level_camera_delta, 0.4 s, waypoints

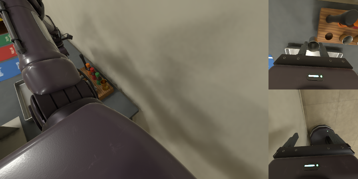R 391 552 -349, 0 100 0, -74 0 -67, 110. L -458 489 592, -1 100 0, 68 1 -73, 40. Base. Head 48 54. Camera 610, 0 81 59, 100 0 0

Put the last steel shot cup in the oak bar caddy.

R500500500 L557503457499499499496 B500500500
